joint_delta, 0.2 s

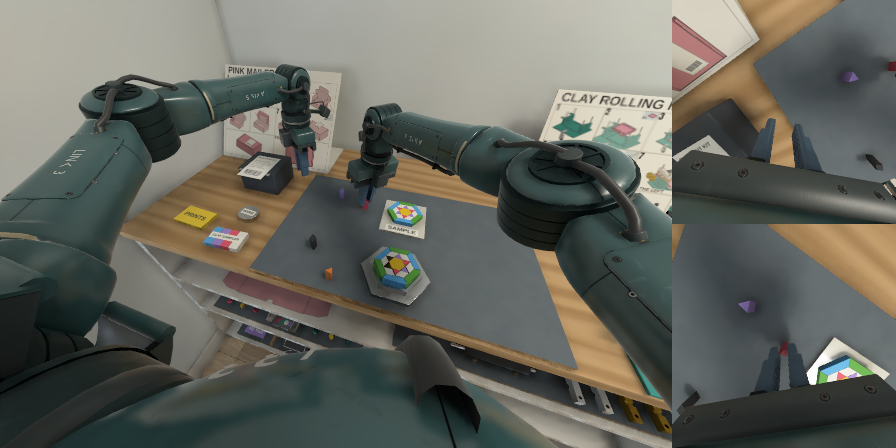R joints 96 -18 -113 31 -66 75 0, 578 106 46, 9 9 -99, 72 -69 0, 13. L joints 98 35 -101 57 -81 89 -22, 601 297 86, 0 0 -100, -69 -73 0, 24. Torso joints 308. Base. Camera 106 27 418, 67 23 -70, 33 -95 0

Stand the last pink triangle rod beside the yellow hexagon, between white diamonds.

R514502507502504512501499 L500500500501500500500500
